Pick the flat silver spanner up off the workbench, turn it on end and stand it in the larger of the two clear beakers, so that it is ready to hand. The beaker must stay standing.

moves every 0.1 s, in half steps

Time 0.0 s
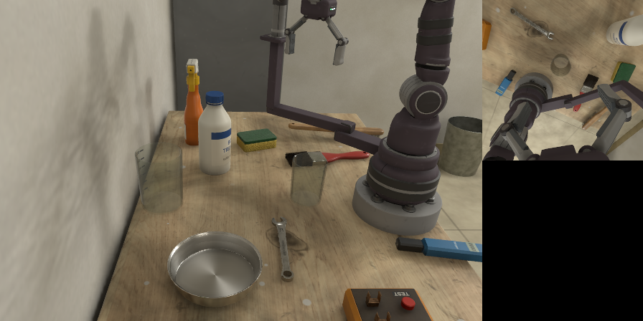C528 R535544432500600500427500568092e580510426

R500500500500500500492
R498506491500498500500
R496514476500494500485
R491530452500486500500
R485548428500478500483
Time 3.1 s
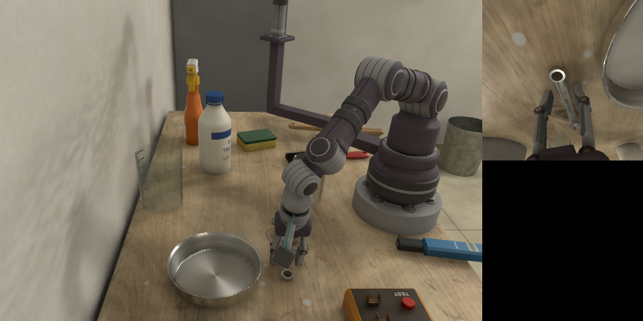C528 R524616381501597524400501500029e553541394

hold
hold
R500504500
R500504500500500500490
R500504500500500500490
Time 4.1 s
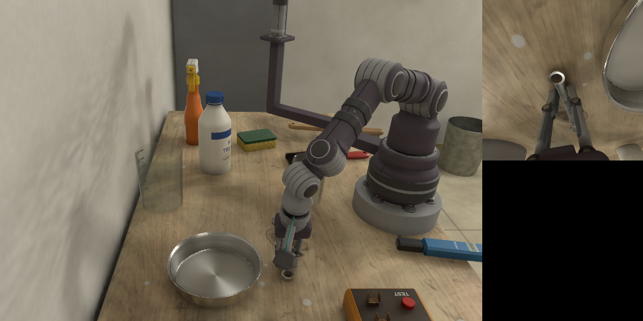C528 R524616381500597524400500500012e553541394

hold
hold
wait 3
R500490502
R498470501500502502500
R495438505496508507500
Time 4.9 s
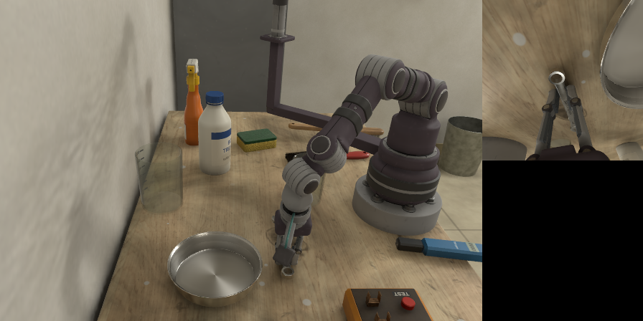C528 R524614381500597524400500501012e553540394

R490412508493516513500
R485406511487524519500
R483412512483528525500
R480424514481532528500
R480432516480534530500
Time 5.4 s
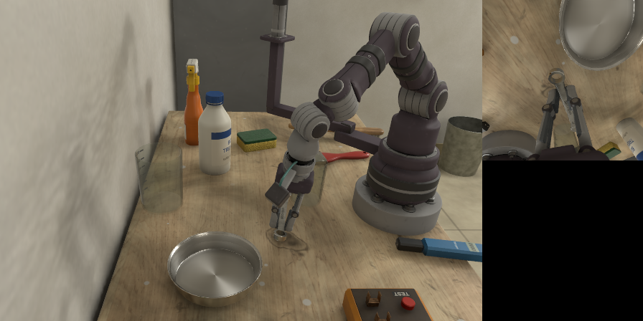C528 R521596383488598514403485520012e557526401

R478436515480534530500
R475438516482534531500
R472438520483534529500
R470440521481536528500
R467442523480536530500
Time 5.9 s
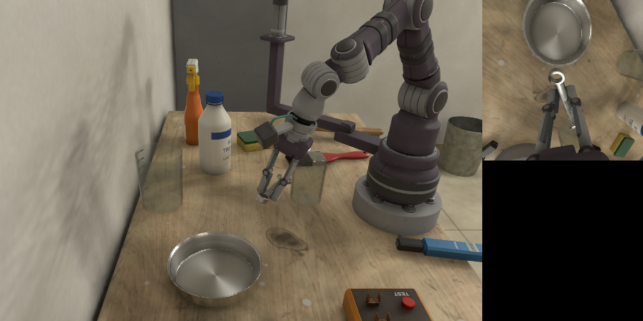C528 R515583387470595506416470546012e563518409

R467442525480534530500
R465444526482534531500
R462446528480534530500
R460448529480534530500
R457448532480534530500
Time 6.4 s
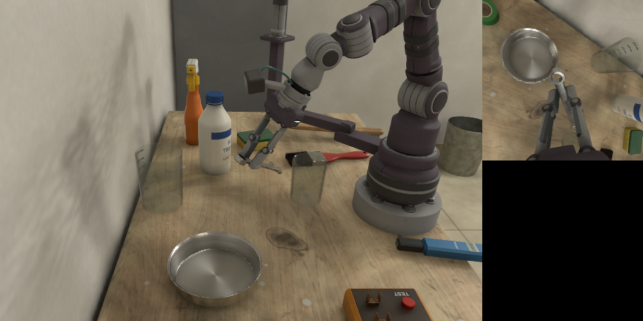C528 R507571393451587503438463569012e568514414

R454450534482534531500
R452452533482536531500
R452456535480534530500
R451458537480534530500
R449460539480534530500
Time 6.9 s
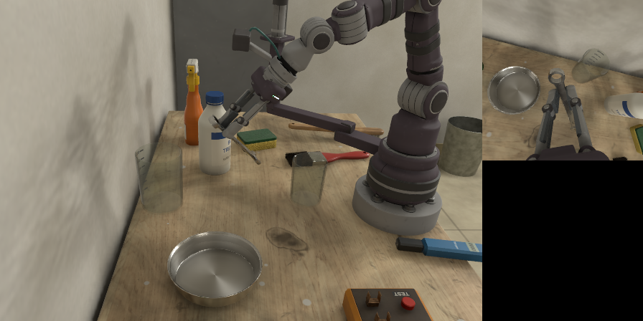C528 R498562400434575506466463586012e569513416

R447462540480534530500
R444466542480534530500
R444468542480534530500
R442470543482534531500
R439474545482536531500
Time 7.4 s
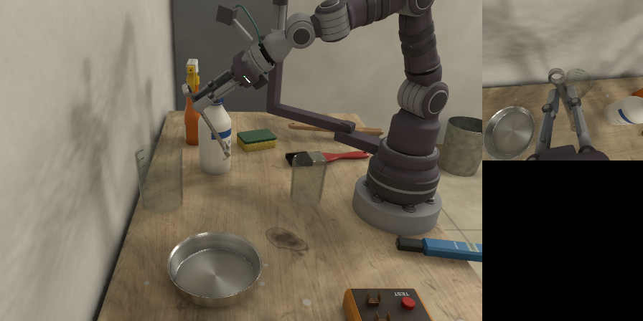C528 R486555409422561514495472596012e566514416

R439478547480536530500
R436482548480534530500
R436484550480534530500
R433488551482534531500
R436492550483534529500
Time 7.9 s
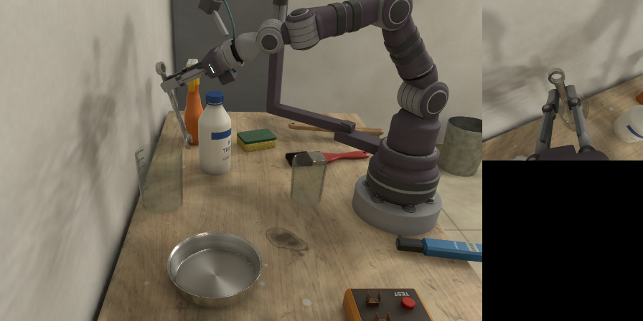C528 R472552419415546527524488596012e558519415

R439496547483532527500
R449498539486524521500
R462500528490518516500
R480502516
R492502506497504505500
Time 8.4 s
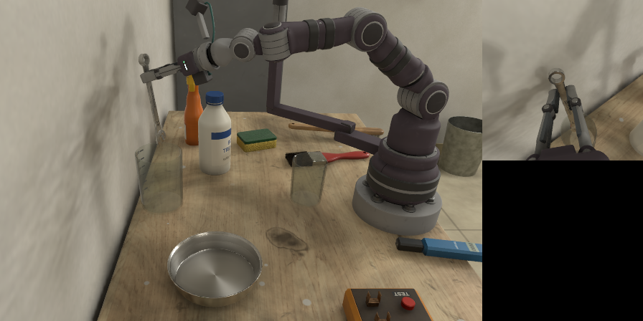C528 R464551426415538537539499592012e550527414

hold
R500500500
hold
hold
R505510497501500502500
R512524493502500507500
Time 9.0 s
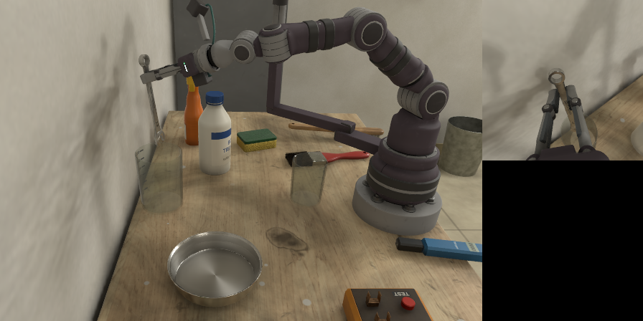C528 R464552426414537537539500592012e550527414

R521548489505502514500
R528568486508502518500
R532584487509500521500
R534590486511500521500
R534592486511500523500
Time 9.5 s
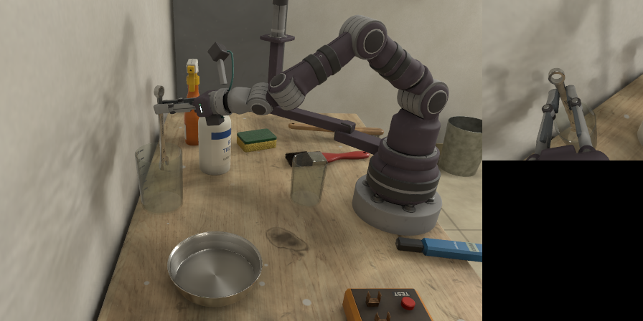C528 R470567423411522539540500592012e549529410

R533590485511500523500
R529582485509498521500
R526572488508498518500
R519558490505500514500
R514546493504500509500
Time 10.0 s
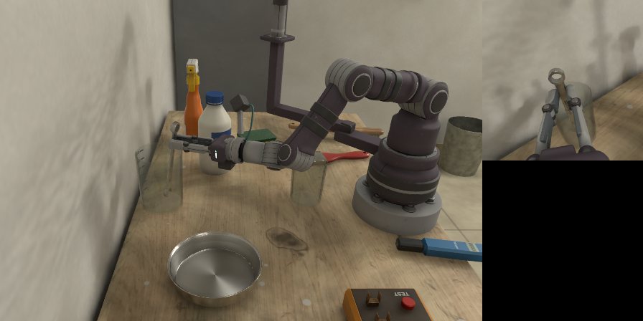C528 R475583421408508539540500592012e544544403

R507534496
R504522499501500502526
R502512500
hold
hold
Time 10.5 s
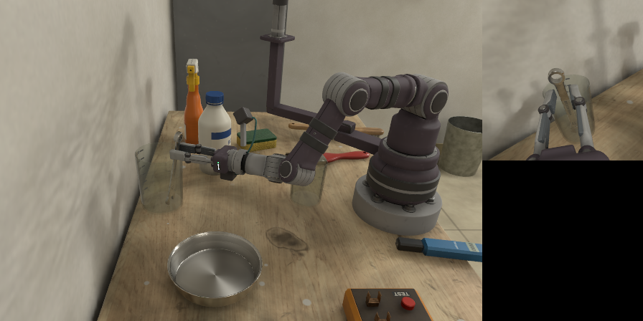C528 R476587421408506540540500592025e544550402

hold
hold
hold
hold
R509498496499500496511e499486506
R521494491496500493532
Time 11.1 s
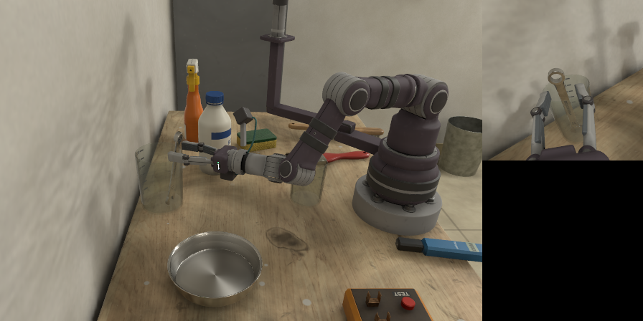C528 R476587421408506540540500592038e544549402

R542482480493500486500
R560470474491500479540e535420490
R569452470488500472540e550398496
R568440474487500470536
R557428477489500470500
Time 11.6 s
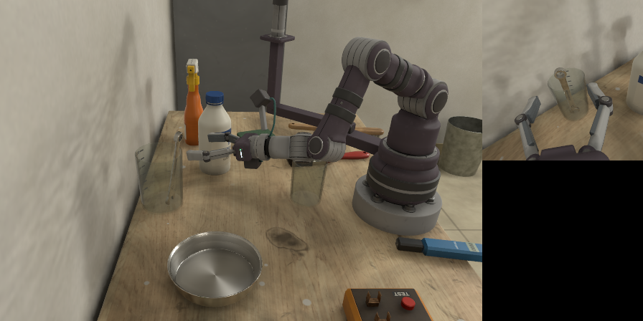C528 R488580416410522539540500592074e551533402

R546424481490500473500
R530432487493500480500
R518450492493500486500
R509470496
hold
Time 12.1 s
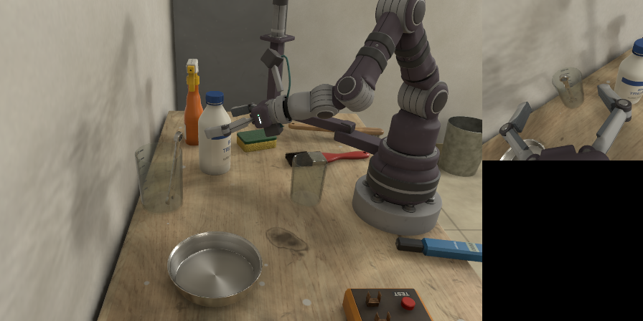C528 R494567413414537537539500592092e561519409

hold
hold
hold
hold
hold
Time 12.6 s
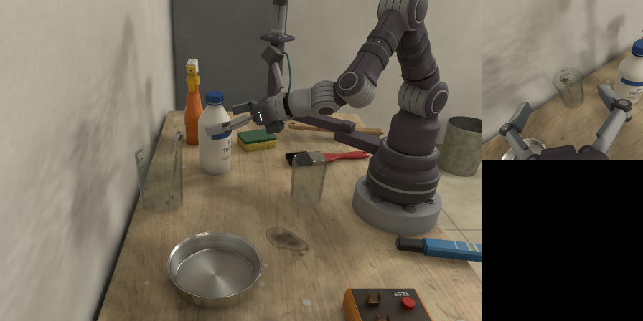C528 R494567413415537537539500592092e562519409

hold
hold
hold
hold
hold
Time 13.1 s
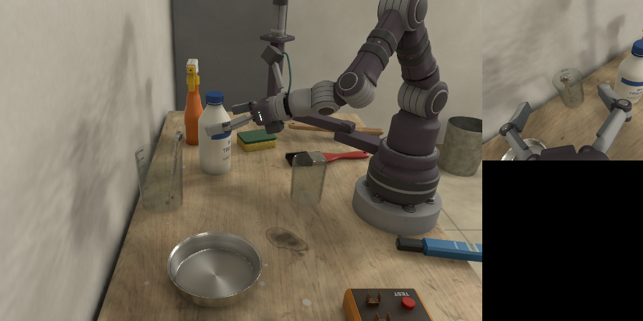C528 R494567413415537537539500592092e562519409

done
